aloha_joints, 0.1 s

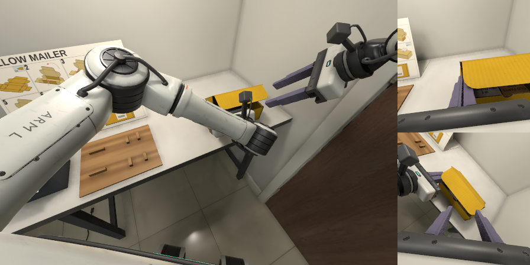R joints 82 54 -68 101 -91 65 -30, 577 -162 935, 45 49 -75, 89 -33 32, 65. L joints 94 -9 -118 82 -138 103 128, 586 29 842, 80 47 -38, 51 -86 2, 2. Torso joints 242. Base. Head 9 49. Camera 147 12 1208, 65 10 -75, 15 -99 0
[1.636, -0.156, -2.056, 1.438, -2.407, 1.792, 2.238, 0.01, 1.427, 0.942, -1.181, 1.767, -1.587, 1.130, -0.524, 0.51, 0.242, 0.000, 0.000, 0.000, 0.149, 0.850]

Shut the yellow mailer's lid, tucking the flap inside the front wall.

[1.636, -0.156, -2.058, 1.440, -2.411, 1.793, 2.244, 0.00, 1.526, 0.798, -1.210, 1.626, -1.552, 1.319, -0.700, 0.51, 0.242, 0.000, 0.000, 0.000, 0.147, 0.849]
